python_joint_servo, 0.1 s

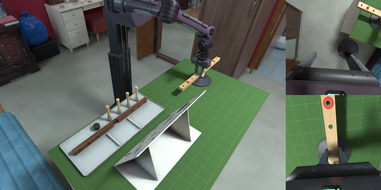R joints 90 2 -123 63 -59 14 -102, 547 -30 69, 0 0 -100, -97 24 0, 29. L joints 14 120 -3 123 -84 31 120, 338 405 360, 0 0 -100, 0 -100 0, 110. Torso joints 860. Base. Camera 711 -1062 761, -37 65 -67, 87 49 0
right.servo_j([1.564, 0.043, -2.152, 1.097, -1.035, 0.243, -1.776])
right.gripper.move(0.029)
left.servo_j([0.248, 2.098, -0.046, 2.150, -1.459, 0.548, 2.101])
left.gripper.move(0.110)
torso.move(0.860)
base.move(0.000, 0.000, 0.000)

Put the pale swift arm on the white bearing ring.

right.servo_j([1.562, 0.041, -2.152, 1.095, -1.034, 0.242, -1.775])
right.gripper.move(0.044)
left.servo_j([0.247, 2.098, -0.046, 2.149, -1.459, 0.548, 2.100])
